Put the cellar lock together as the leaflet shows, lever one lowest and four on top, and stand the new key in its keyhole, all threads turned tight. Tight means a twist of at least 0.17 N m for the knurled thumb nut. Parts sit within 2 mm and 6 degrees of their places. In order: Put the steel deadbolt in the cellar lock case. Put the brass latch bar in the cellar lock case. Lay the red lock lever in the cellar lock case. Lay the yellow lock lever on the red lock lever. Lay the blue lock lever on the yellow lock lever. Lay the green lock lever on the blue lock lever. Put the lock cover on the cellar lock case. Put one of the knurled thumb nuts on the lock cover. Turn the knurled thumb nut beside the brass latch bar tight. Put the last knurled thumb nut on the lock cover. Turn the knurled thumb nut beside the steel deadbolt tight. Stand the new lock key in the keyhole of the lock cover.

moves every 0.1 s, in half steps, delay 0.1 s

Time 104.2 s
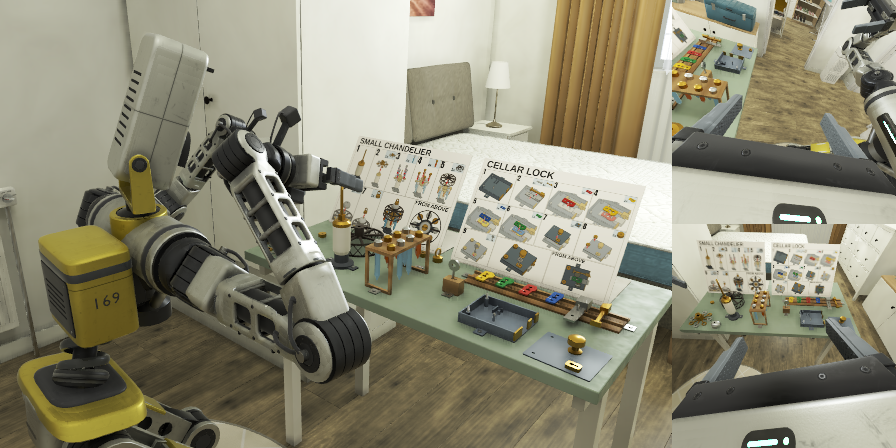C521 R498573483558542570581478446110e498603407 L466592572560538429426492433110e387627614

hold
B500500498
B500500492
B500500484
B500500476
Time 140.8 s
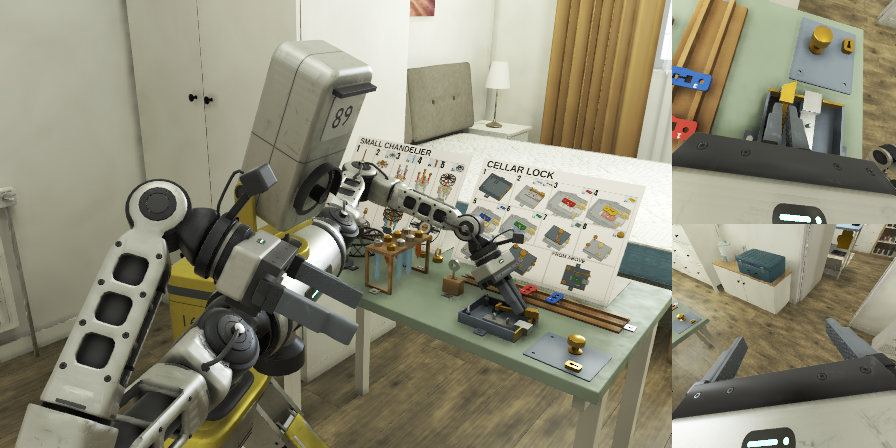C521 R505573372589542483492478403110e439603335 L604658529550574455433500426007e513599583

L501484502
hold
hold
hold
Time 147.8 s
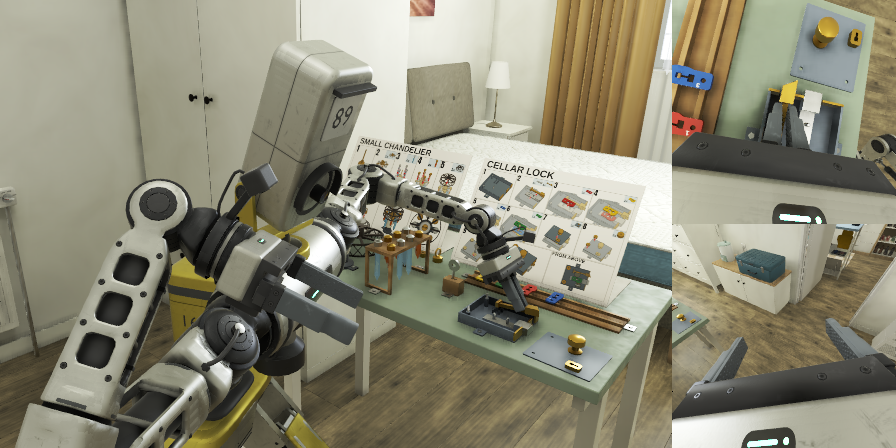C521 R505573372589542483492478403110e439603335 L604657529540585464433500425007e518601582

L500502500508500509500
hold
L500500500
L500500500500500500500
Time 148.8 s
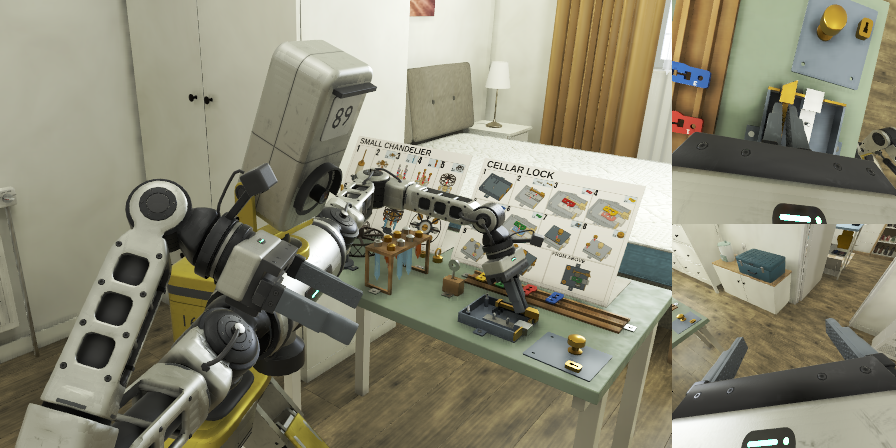C521 R505573372589542483492478403110e439603335 L604658528535588469434500425007e522603581

L500506500
L501508502
L501510502
L498514501
L498518501
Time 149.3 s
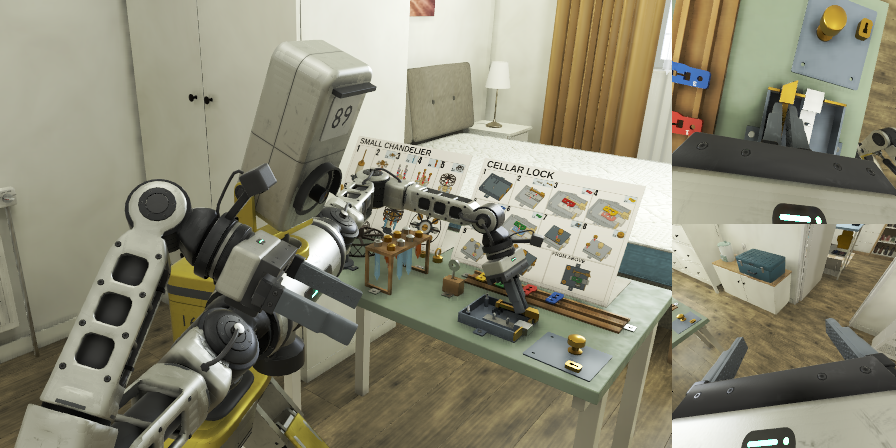C521 R505573372589542483492478403110e439603335 L604658528535588469433500425007e522603581

L500500500500500500500
hold
hold
hold
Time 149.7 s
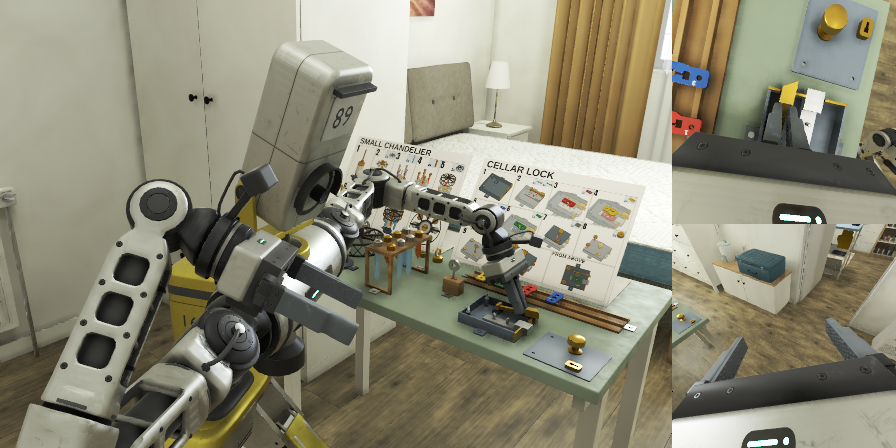C521 R505573372589542483492478403110e439603335 L604658529535588469433500425008e522603581

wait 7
L500502500
L498506501501500502500
L498510501
L498512501
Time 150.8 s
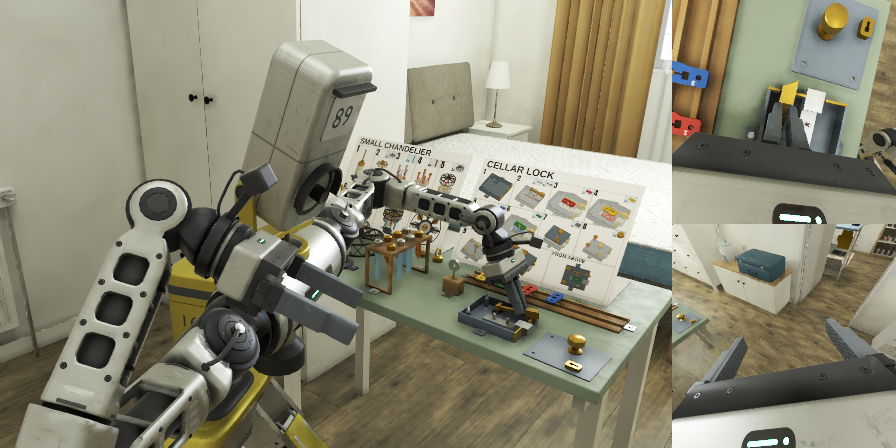C521 R505573372589542483492478403110e439603335 L604659528535588469433500425008e522603581

L498514501
L500516500
L501500502500500500500
hold
hold
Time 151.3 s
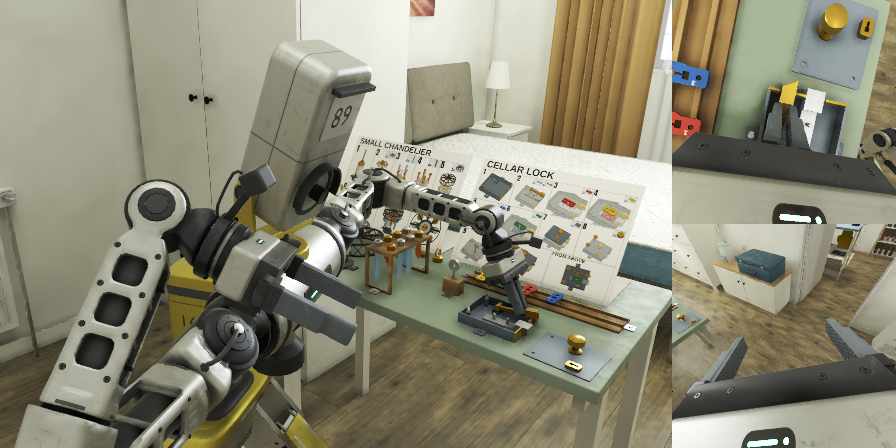C521 R505574372589542483492478403110e439603335 L604659529536588468434500425007e522603581

hold
hold
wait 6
L500492500495500496500
L500484500491500489500
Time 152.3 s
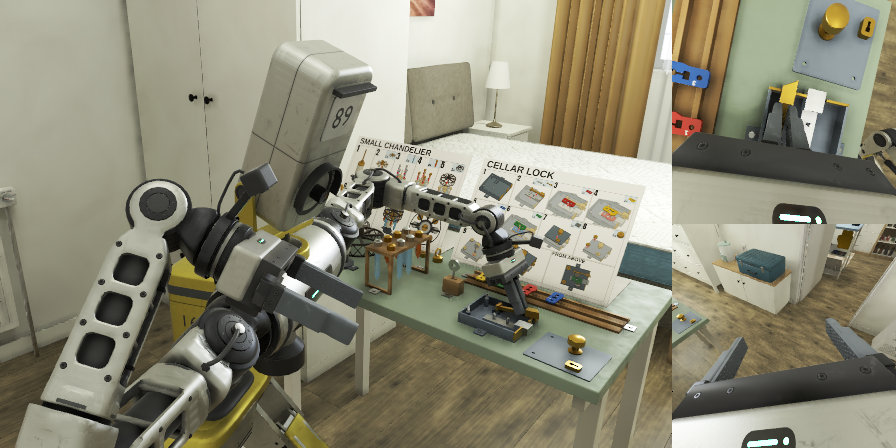C521 R505573372589542483492478403110e439603335 L604659529536588469434500425007e522603581

L499486498485500484500
L497492499482502480500
L499496503485500484500
L501496502490500488500
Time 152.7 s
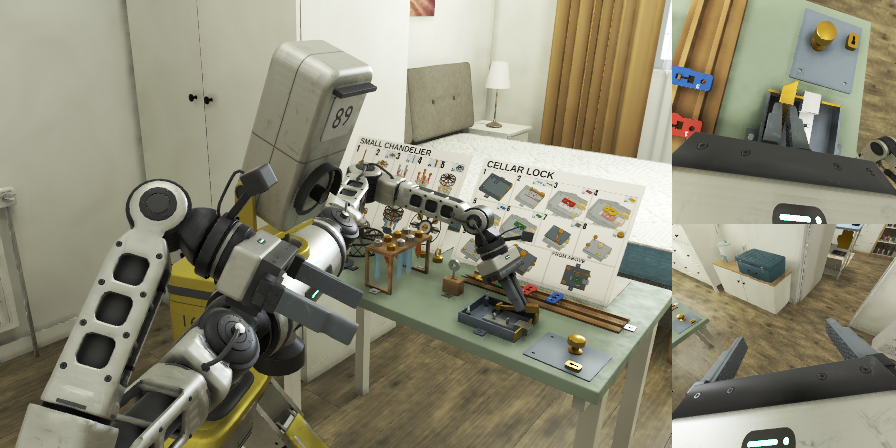C521 R505573372589542483492478403110e439603335 L604656529545580460433500426007e516599583

L500498500494500494500
hold
hold
hold
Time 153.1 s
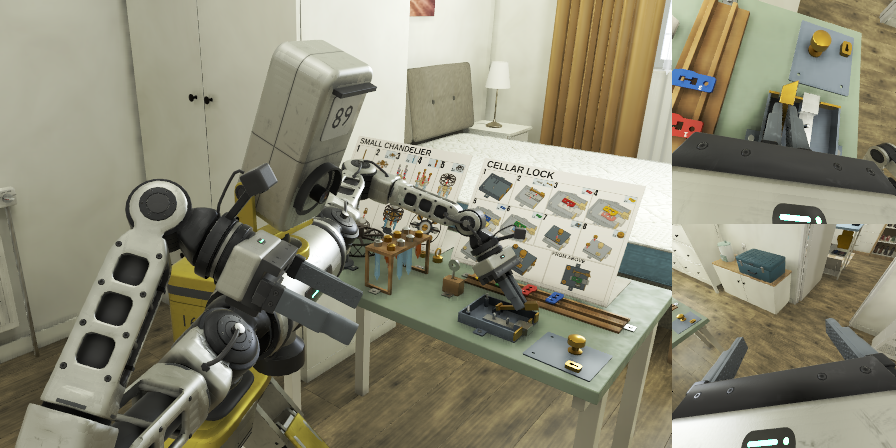C521 R505573372589542483492478403110e439603335 L604656529549575456433500425007e513598583

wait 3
L499504498509500511500
L499506498520500520500
L500506500526500526500
L500504500526500529500
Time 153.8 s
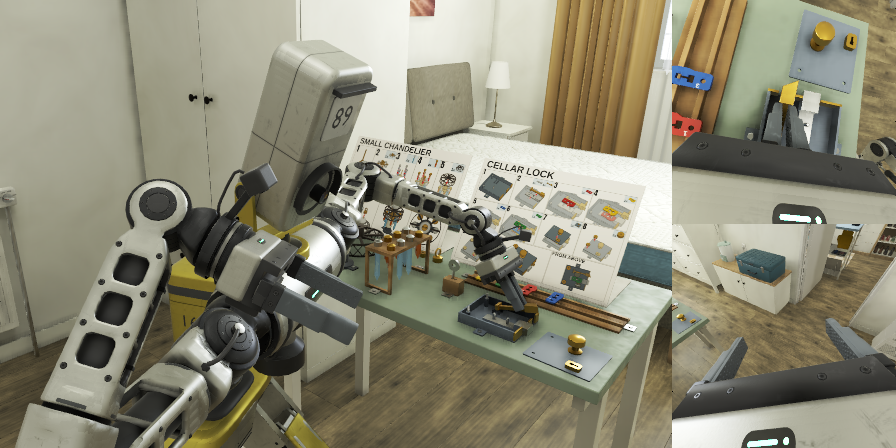C521 R505573372589542483492478403110e439603335 L604656529542582462433500426007e517600582

L500504500520500523500
L500502500513500513500
L500500500506500506500
L500500500
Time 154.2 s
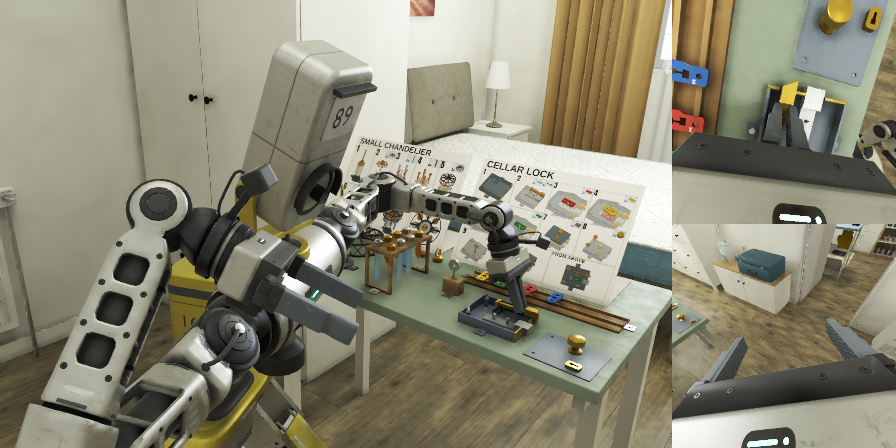C521 R505573372589542483492478403110e439603335 L603658529528593475433500426007e526606579

hold
hold
L500502500
L500504500
L497506499
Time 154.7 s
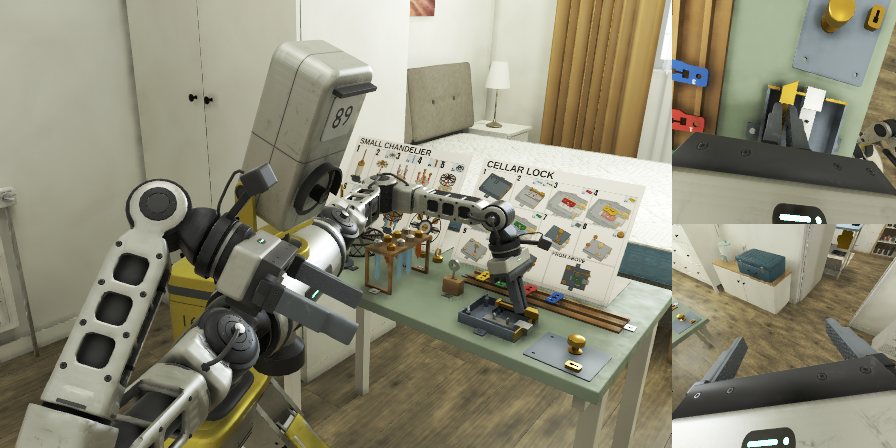C521 R505573372589542483492478403110e439603335 L604658529527593476433500426007e527606579

hold
L497508499
L501508502
L501510502
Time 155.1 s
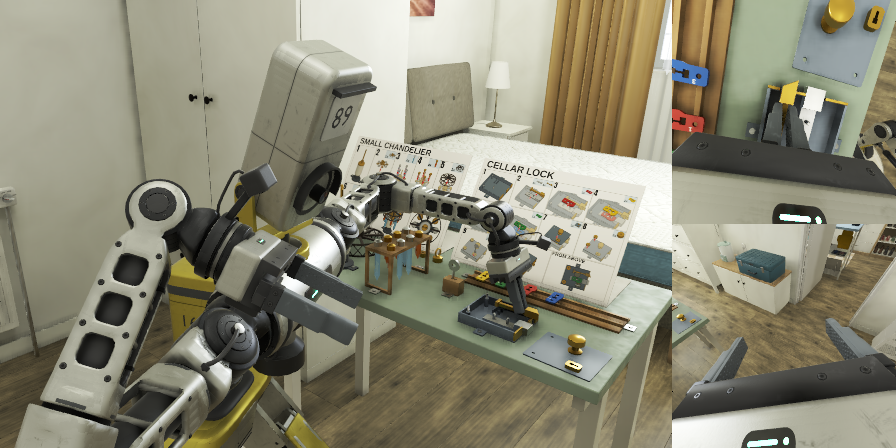C521 R505573372589542483492478403110e439603335 L603658529528593475433500425008e526606579

L501500502500500500500
L501500502503500501500
hold
L502498499500500500500
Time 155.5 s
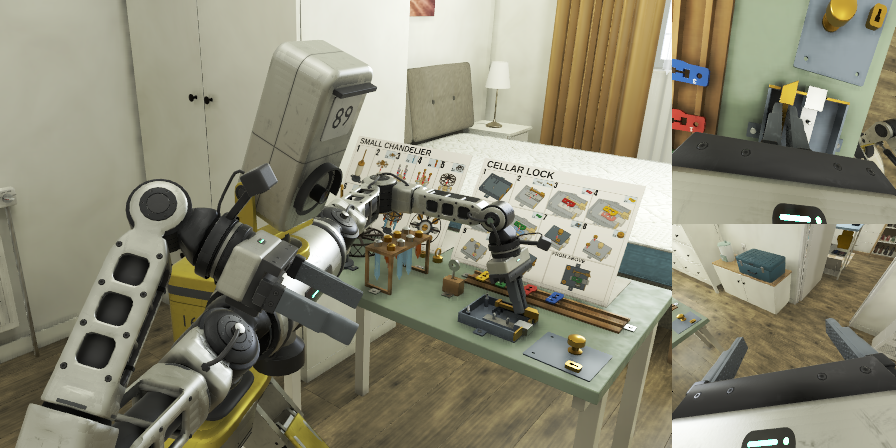C521 R505573372589542483492478403110e439603335 L604658529527593476433501426008e527606579

L500498500
hold
hold
L501500502501500502500
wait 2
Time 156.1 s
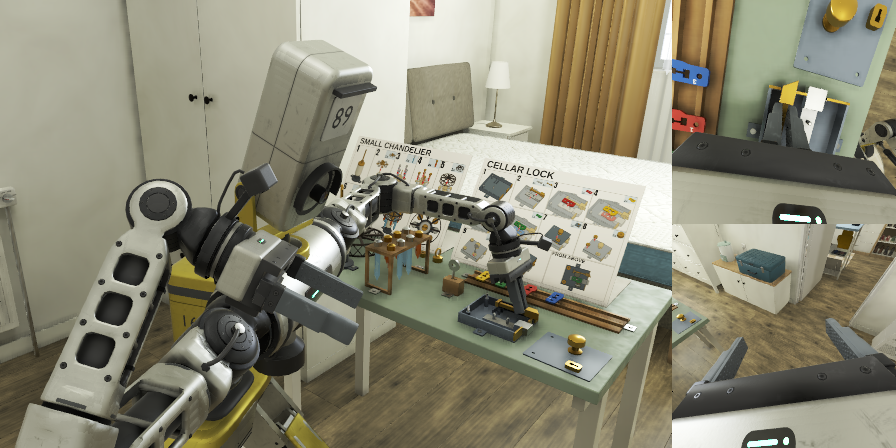C521 R505573372589542483492478403110e439603335 L604658529527593476433500426008e527606579

hold
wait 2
L497502499
L497506499
L497508499
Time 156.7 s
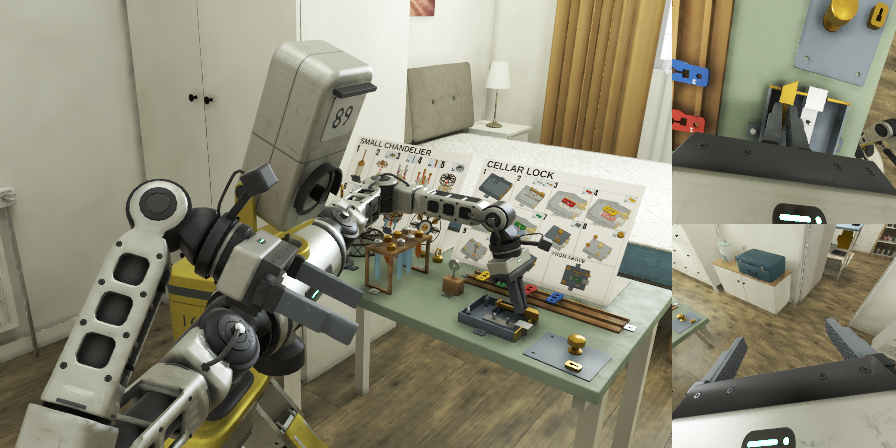C521 R505573372589542483492478403110e439603335 L604658529527593476433500426008e527606579

L497508499
L499510498
L499510498
L501506497
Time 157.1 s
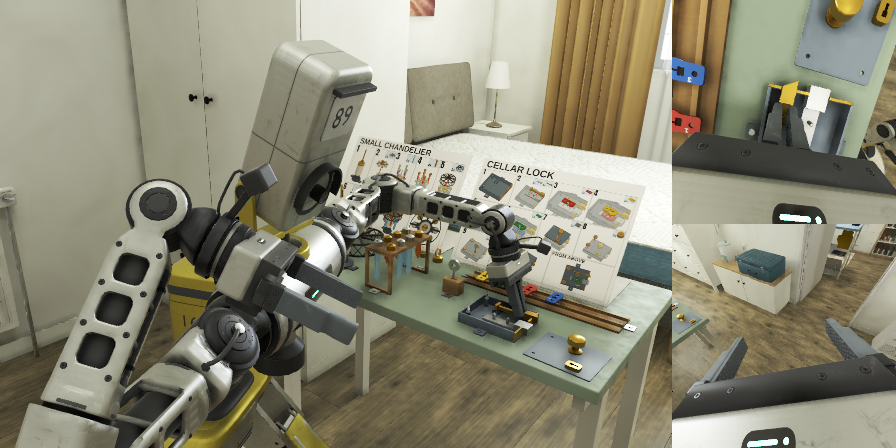C521 R505573372589542483492478403110e439603335 L603661529527593477433501425008e527606579

L502502499500500500500
L498500501
L497500502
L499500498
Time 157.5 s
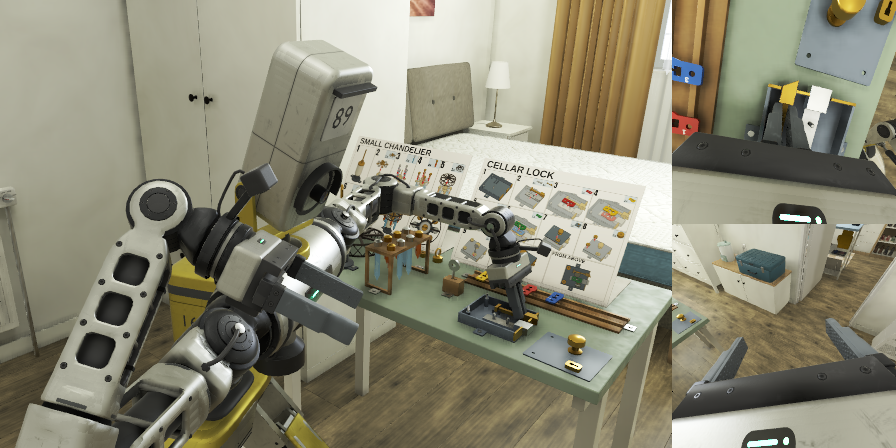C521 R505573372589542483492478403110e439603335 L603661529527593477433501425008e527606579

L499500496
L498500497
L494502499
L497506499
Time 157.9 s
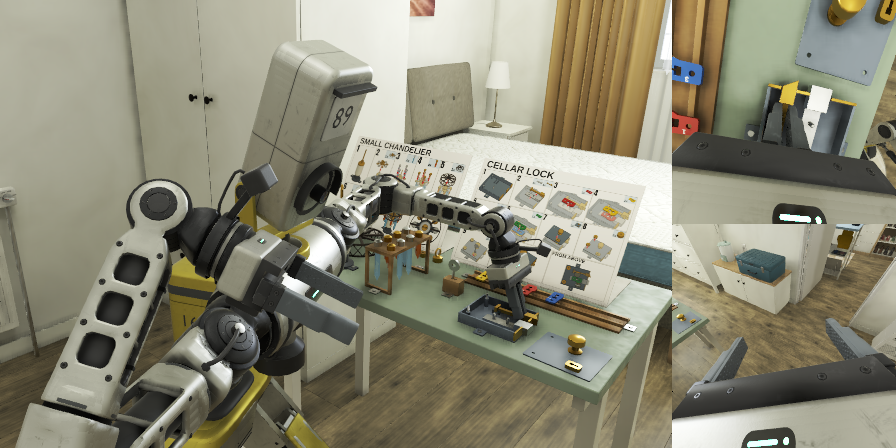C521 R505573372589542483492478403110e439603335 L603661529527593477433501425008e527606579

L499508498
L499510498
L499508498
L499506498
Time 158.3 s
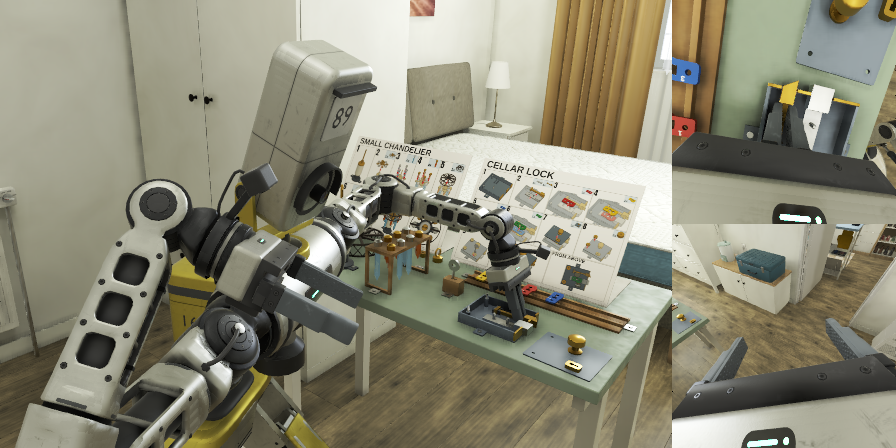C521 R505573372589542483492478403110e439603335 L603663529527593477433501425008e527606579

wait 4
L500500500500500500500
hold
hold
hold
L500500500500500500510
L500500500500500500507
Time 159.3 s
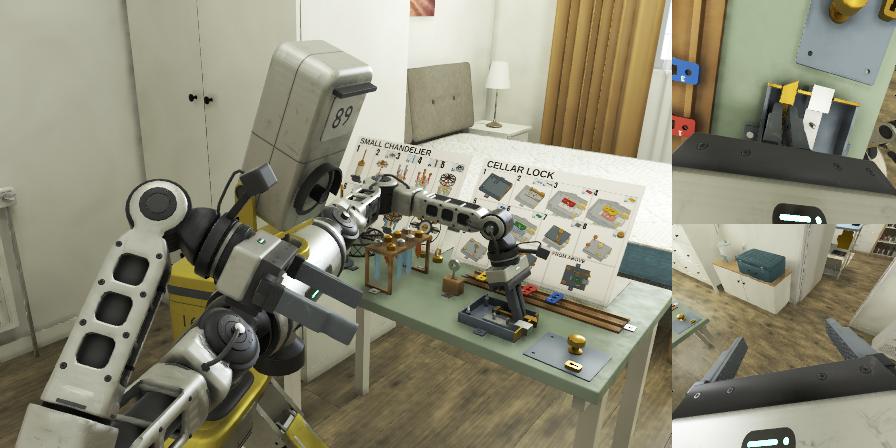C521 R505573372589542483492478403110e439603335 L603663529528593477433501425009e527606579

L500498500
L500484500
L499464498498500501500
L500436500
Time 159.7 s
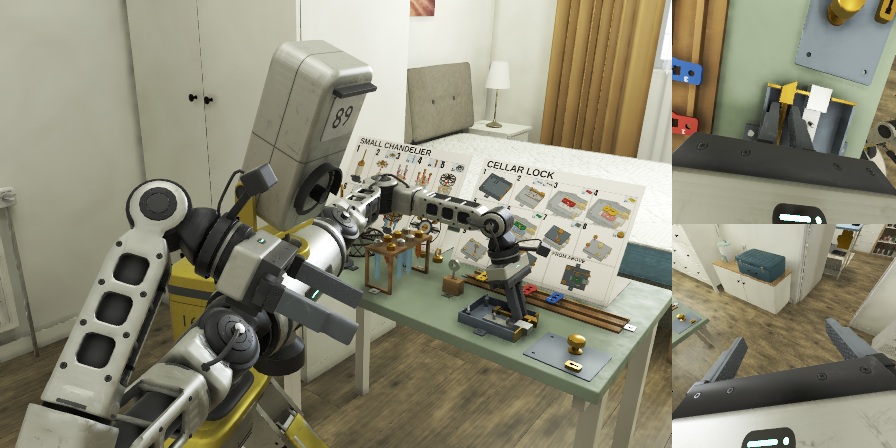C521 R505573372589542483492478403110e439603335 L603660529527593477433501425014e527606579

L499416503499496498521
L501418516491480487500
L502436532482464476500
L501472545479454468500
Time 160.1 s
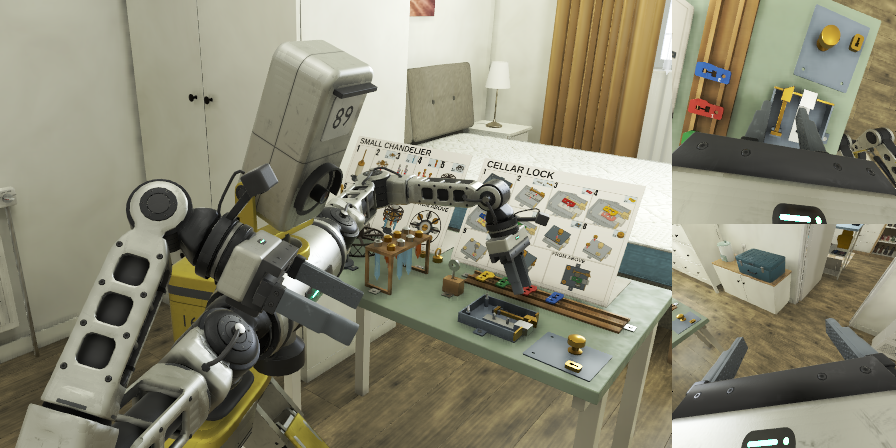C521 R505573372589542483492478403110e439603335 L603644531536590475442501419035e524603580

L502510551480448463500
L502524551486448464500e428462506
L503522548491450468500e456484502
L508520545494448473500e481504503
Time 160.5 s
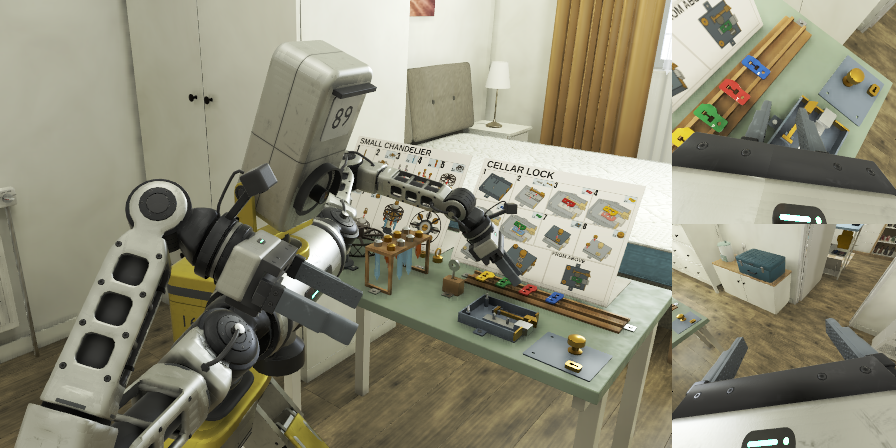C521 R505573372589542483492478403110e439603335 L604645543566574486477501403035e506593584

L515518545499442479500
L524512544500436486500
L529504541500432493500
L532502539498432501500
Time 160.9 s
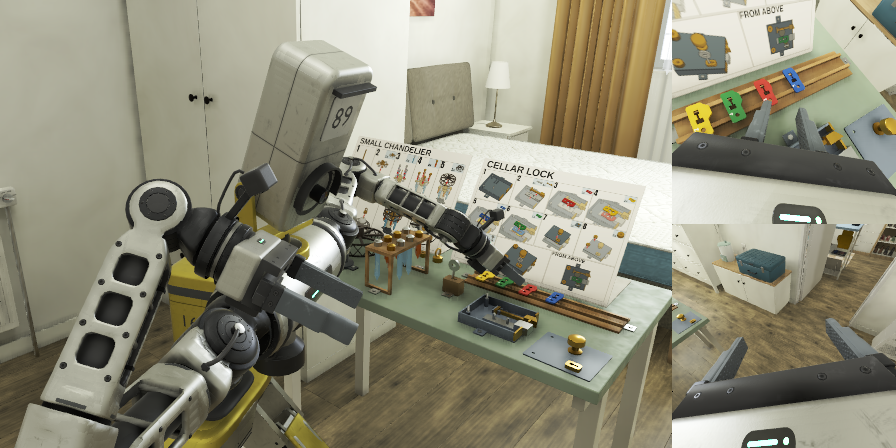C521 R505573372589542483492478403110e439603335 L608648552575564517522500402035e507596584

L531500533497434507500
L525504524495444508500
L521508517495454508500
L515512512497466507500
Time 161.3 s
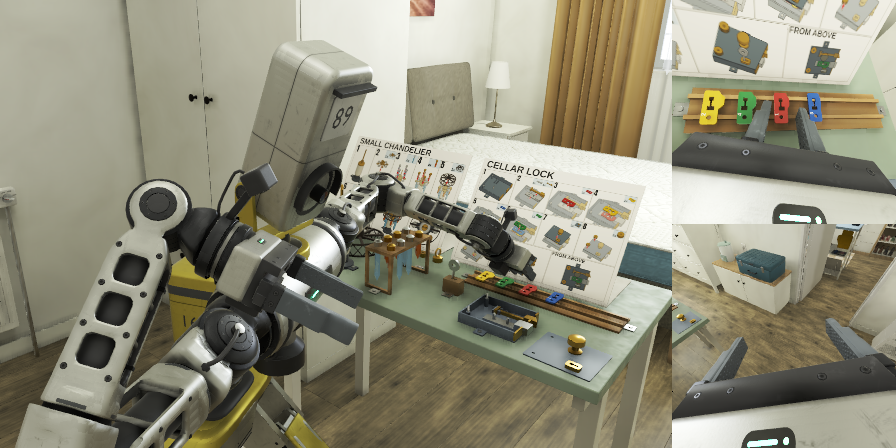C521 R505573372589542483492478403110e439603335 L614649559558567546563499422035e525605580

L509514506498480504500
L505512504
L501506502500498500500
hold
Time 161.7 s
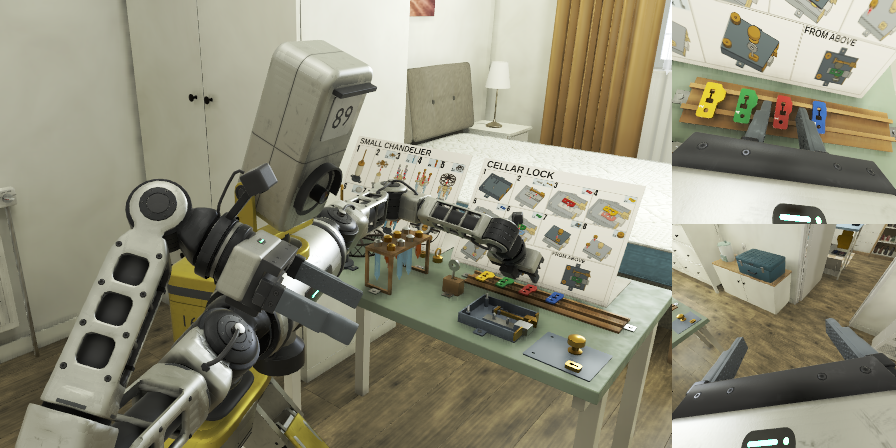C521 R505573372589542483492478403110e439603335 L616652560550569552572500431035e532609577

hold
hold
L501520497500496500500
L501540497500494500500
L502540499500496500500
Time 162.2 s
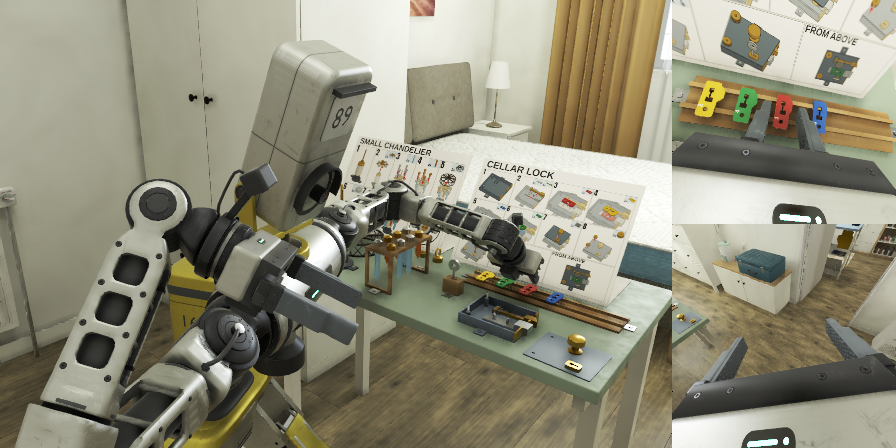C521 R505573372589542483492478403110e439603335 L616653560549569553573500432035e533610576

L500528500
hold
L500504500
L500504500500500500480
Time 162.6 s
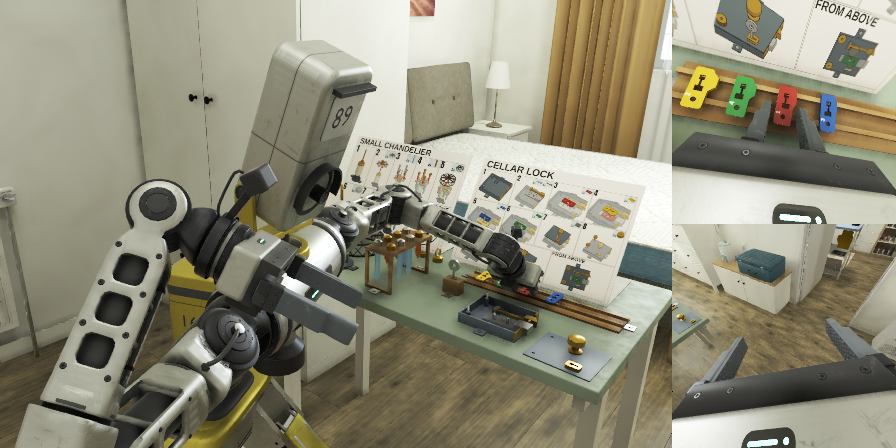C521 R505573372589542483492478403110e439603335 L616660559548569554575500433035e534611575

hold
hold
hold
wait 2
L501484497498504501500
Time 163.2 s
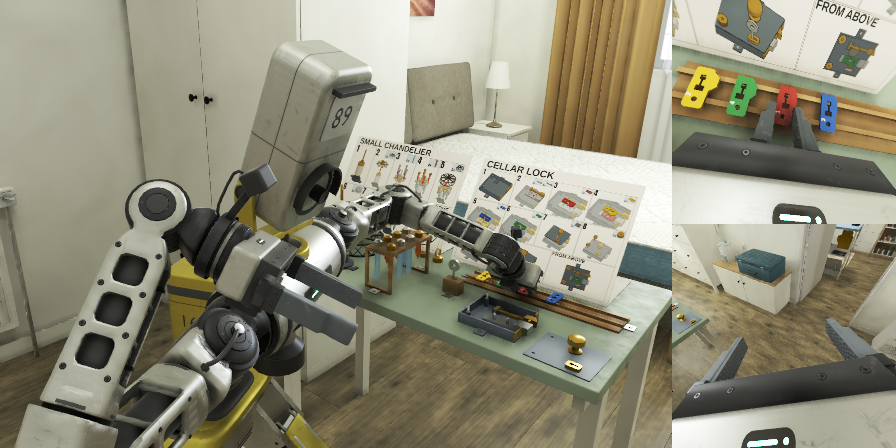C521 R505573372589542483492478403110e439603335 L615660560548569554575500433023e534611575

L499468491498510501500
L492464477500528500500
L484474460502548499500
L478484452502558499500
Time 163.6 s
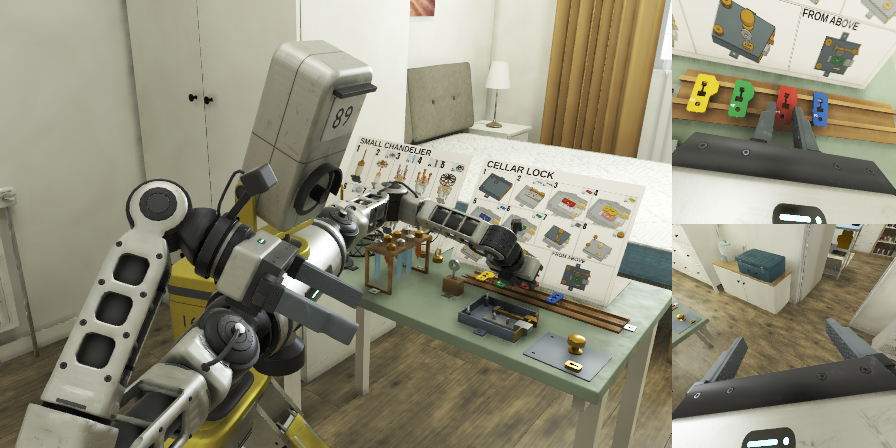C521 R505573372589542483492478403110e439603335 L615654557554569548567500426023e531609577

L476490449500562500500
L475492447498564501500
L475490447498564501500
L471492448499562498500e444472510
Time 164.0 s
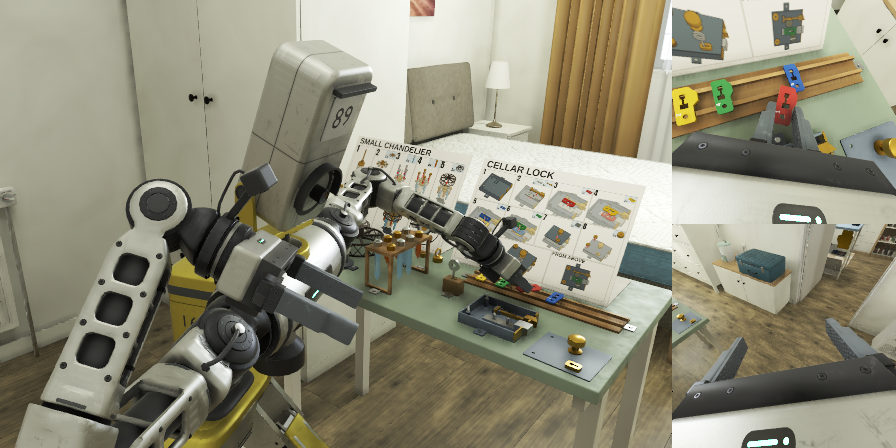C521 R505573372589542483492478403110e439603335 L609651544571569515520500402023e515599583

L467494450499562498500e446478509
L464494452500564500500e453476504
L462496456498562501500e461466499
L462500467498554501500e469460496
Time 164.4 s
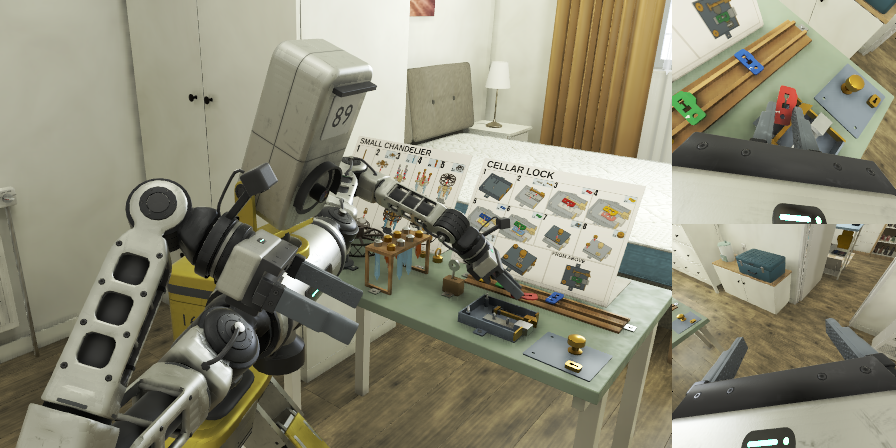C521 R505573372589542483492478403110e439603334 L602650534571569484478500402023e507595584

L464502478500546500500
L465508482500542500500
L465518487500536500500
L471522492499528498500
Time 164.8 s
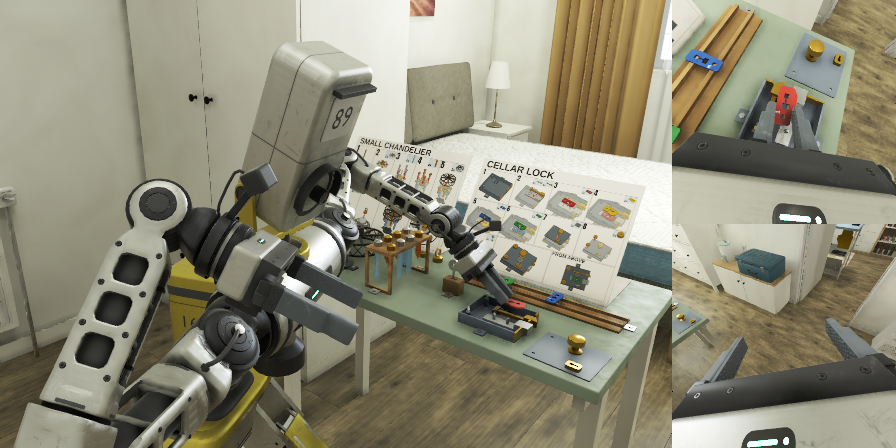C521 R505573372589542483492478403110e439603335 L594651528560569459444500417023e501589583

L483522496499516498500
L493518497500506500500
hold
hold
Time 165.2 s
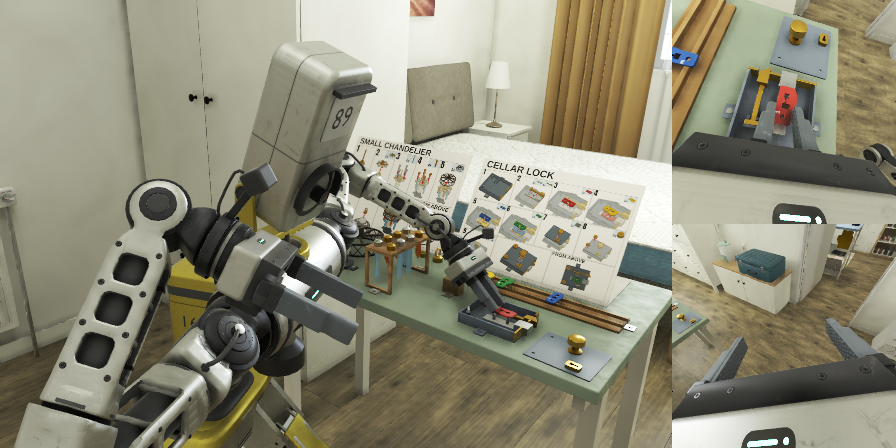C521 R505573372589542483492478403110e439603335 L590655527555568451434500425023e500592584

hold
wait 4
L500502500
L500502500502500499500
L500504500502498499500
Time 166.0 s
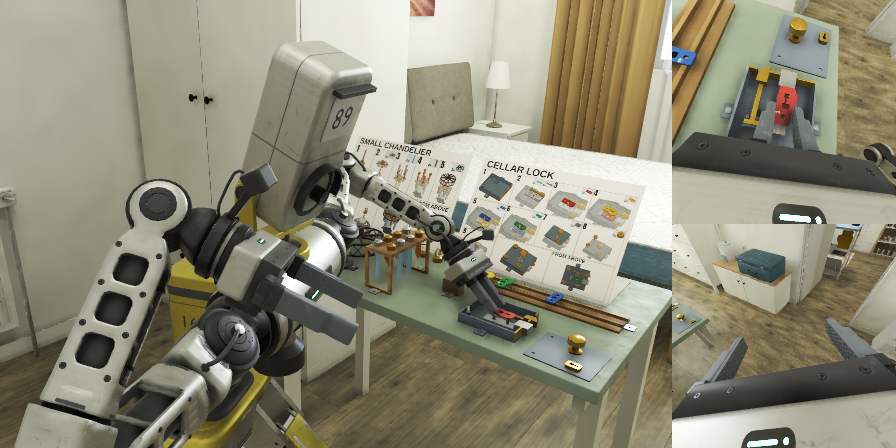C521 R505573372589542483492478403110e439603335 L590656527555568451434500425023e500592584

L500508500
L500510500
L500510500
L500508500
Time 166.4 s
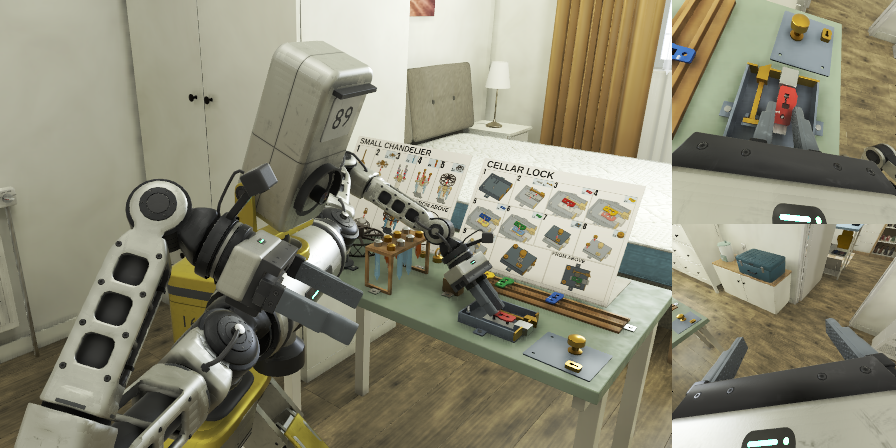C521 R505573372589542483492478403110e439603335 L590658527555568452434500425023e501591584

L500510500
L500510500
L500508500
L500508500
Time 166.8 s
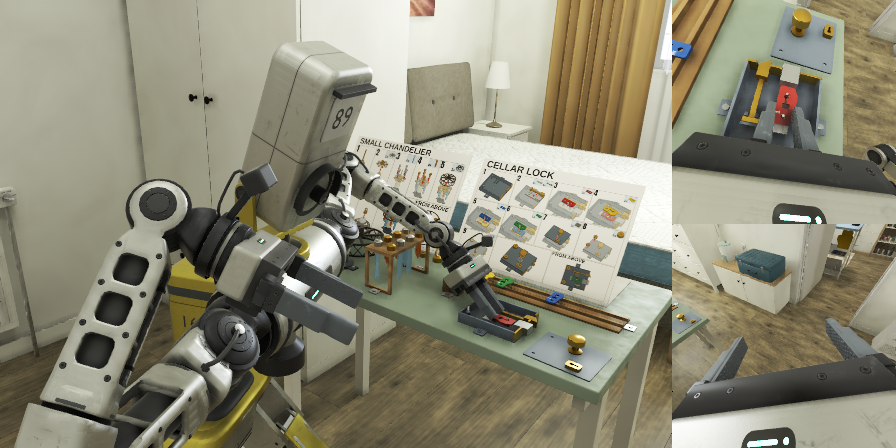C521 R505573372589542483492478403110e439603335 L590660527555568452434500425023e501592584

L500510500
L500508500
hold
hold
hold
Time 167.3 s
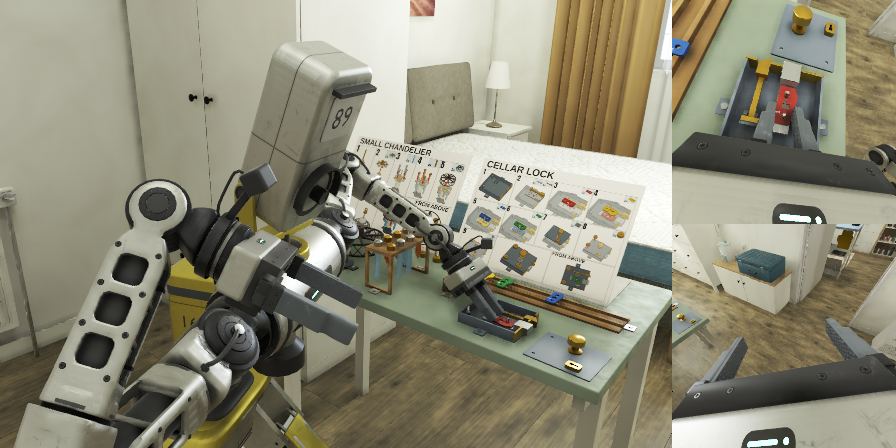C521 R505573372589542483492478403110e439603335 L590661527556568452434501425023e502592584

hold
hold
L500500500500500500500
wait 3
L500500500500500500510
L500500500500500500508
hold
hold
